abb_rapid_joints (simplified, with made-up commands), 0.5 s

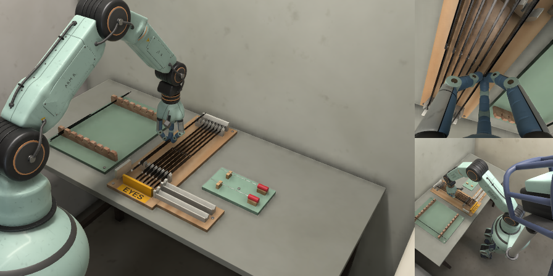R joints 19 43 90 4 39 -95, 509 -179 56, 0 0 -100, 29 96 0, 0, tips 0 -10 146, 6 4 146, -5 4 146. Torso joints 284. Base. Camera -729 -626 989, 79 20 -58, 28 -96 5
MoveAbsJ [18.7,43.1,90.5,4.0,39.4,-94.9], v10, fine, tool0;
g_MoveTo 0.2;
Set_thumb [0.0,-10.2,146.3];
Set_index [6.1,4.3,145.7];
Set_middle [-5.0,4.3,145.9];
Set_torso [283.8];
Set_base [0.0,0.0,0.0];

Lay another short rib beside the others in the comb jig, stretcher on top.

MoveAbsJ [18.7,43.4,91.3,4.3,37.5,-95.1], v20, fine, tool0;
g_MoveTo 5.7;
Set_thumb [0.0,5.5,137.6];
Set_index [-10.3,-6.4,133.6];
Set_middle [12.8,-7.6,132.9];
